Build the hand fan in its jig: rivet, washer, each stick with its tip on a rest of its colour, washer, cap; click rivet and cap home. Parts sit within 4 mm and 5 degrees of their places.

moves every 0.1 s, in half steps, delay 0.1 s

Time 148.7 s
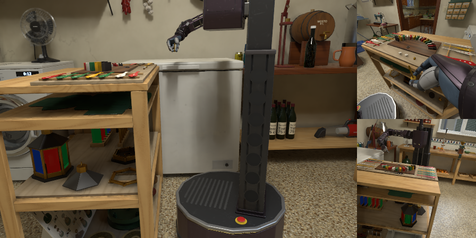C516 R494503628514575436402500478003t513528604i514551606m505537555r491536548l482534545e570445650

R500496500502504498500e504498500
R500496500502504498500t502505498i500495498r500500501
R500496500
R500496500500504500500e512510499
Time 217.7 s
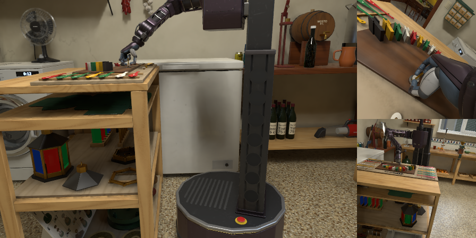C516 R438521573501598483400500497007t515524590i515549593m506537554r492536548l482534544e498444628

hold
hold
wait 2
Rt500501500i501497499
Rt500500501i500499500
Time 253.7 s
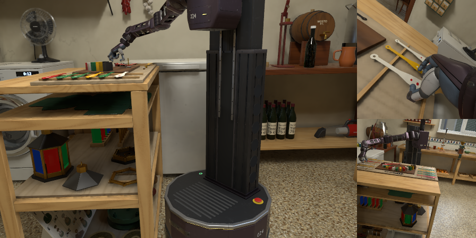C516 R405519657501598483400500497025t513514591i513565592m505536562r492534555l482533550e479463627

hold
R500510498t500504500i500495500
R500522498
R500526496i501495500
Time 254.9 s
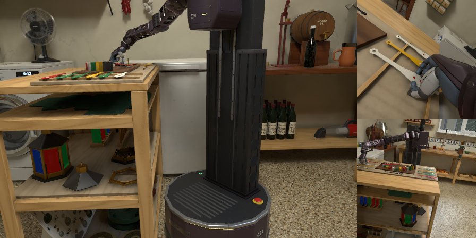C516 R405523657501599483400500497013t514520591i515554592m505536562r492534555l482533550e477466625

Rt500503499i500496499m500500497
Rr500500498
R502496496
R500490496m500500498r500500498l500500499
R500480496
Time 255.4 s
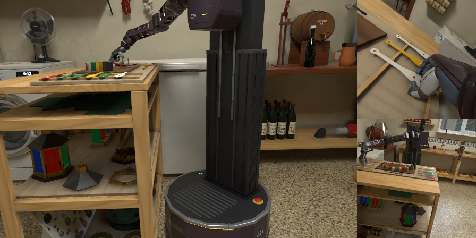C516 R405523657501598483400500497012t514521591i514554593m505536559r492534553l482533548e477465625

R500464496
R502454496
R502452496
R502458496
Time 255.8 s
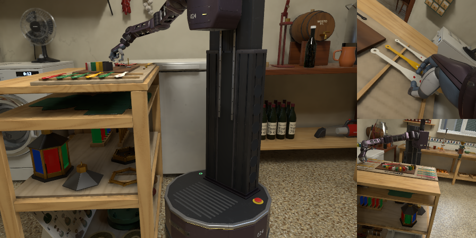C516 R405517657501599483400500497012t514521591i514555593m505536558r492534552l482533547e479461627

R502474496
hold
hold
hold
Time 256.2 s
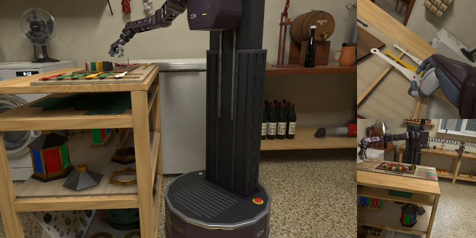C516 R405512657501598483400500497012t514521591i514555593m505536558r492534552l482533547e481460628

hold
R502490494500498502500
R503480488500496502500
R508466467500490500500
R513460443500482500500
R519468413500472500500
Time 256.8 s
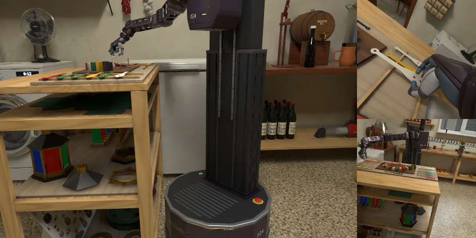C516 R406507652501599483400500491012t514521591i514555593m505536558r492534552l482533547e485458630

R524480388500464500500
R527492374500460500500
R528496366500456500500
R530500364498456498500
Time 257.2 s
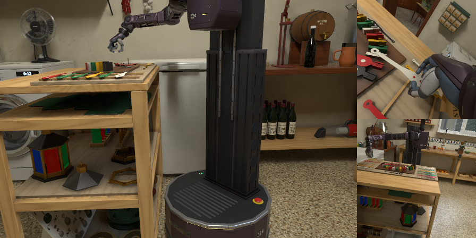C516 R410505633504599484405499470012t514521591i514555593m505536558r492534552l482533547e495457632

R528500366498456498500
R528500368498456500500
R527502374498458500500
R524506392498464500500
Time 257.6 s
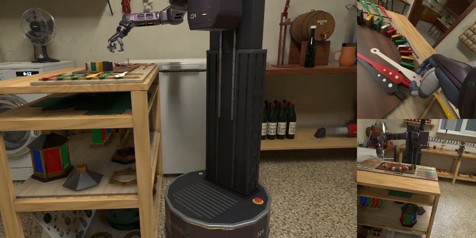C516 R417505605509599486419500441012t514521591i514555593m505536558r492534552l482533547e496456632

R517512419500474500500
R509514449500484500500
R504514474500492500500t499501499i501495498
R501510490
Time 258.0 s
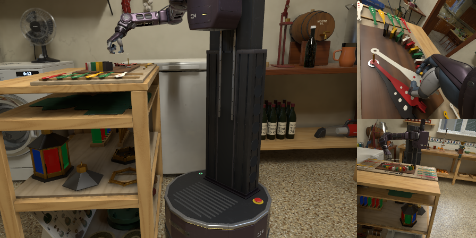C516 R420507594511599488427500432012t514521591i514555593m505536558r492534552l482533547e494457632

hold
hold
hold
hold
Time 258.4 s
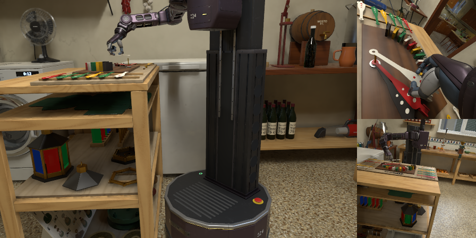C516 R420508594511599487427499431012t514521591i515554593m505536558r492534552l482533547e494457632

hold
R498500498
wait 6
R500502496500502498500
R500504494500506498500
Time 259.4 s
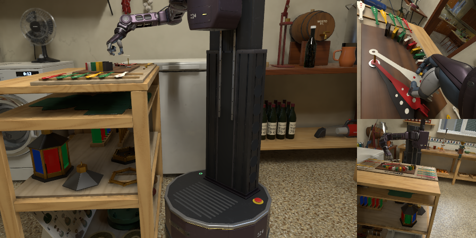C516 R419508594512599487427500432012t514521591i515554593m505536558r492534552l482533547e494457632

R500506494500506498500
R500508496
R500510498
R500512498
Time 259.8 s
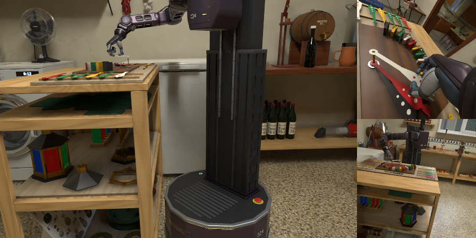C516 R419510594512598487425500434012t514521591i515554593m505536558r492534552l482533547e494457632

R502514498
R502516496
R500512498
hold
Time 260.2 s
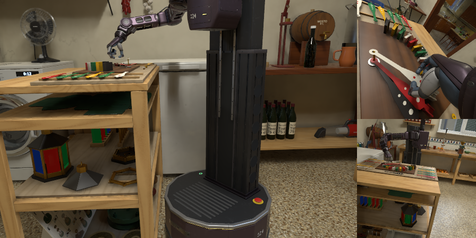C516 R419513594512598487425500433012t514521591i515554593m505536558r492534552l482533547e494458632

hold
hold
hold
R500510496
R500522496
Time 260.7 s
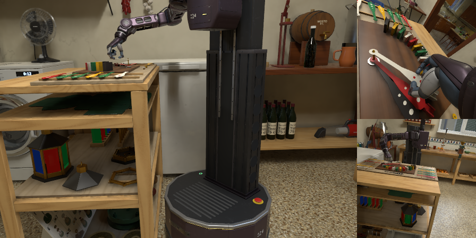C516 R419514594512598487425500434012t514521591i515554593m505536558r492534552l482533547e493458631

R500528496
R500528498
R500522498
R500514498
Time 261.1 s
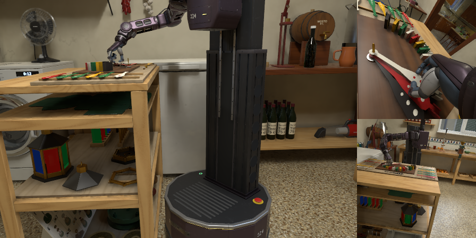C516 R419519594512598487425500433012t514521591i515554593m505536558r492534552l482533547e493459631

hold
hold
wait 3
Rt500501499i500498499
Rt500500499i500499500
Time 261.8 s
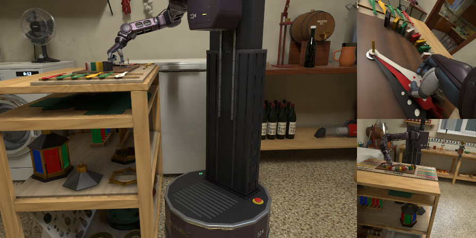C516 R419519594512598487425500433012t514521591i515554593m505536558r492534552l482533547e492460631

Rt500498500i500502500
Rt500495500i500504500
Rt499491501i499513499m500500501r500500501l500500501
Rt499491500i499510499m500500503r500500502
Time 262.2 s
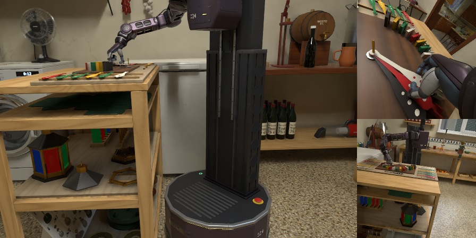C516 R419519594512598487425500433019t514516591i514559593m505536558r492534552l482533547e492460631

Rt499493499l500499502
Rt499496499m500500503r500500502
Rr500500502l500500501
Ri500499500l500500501
Rm500500501
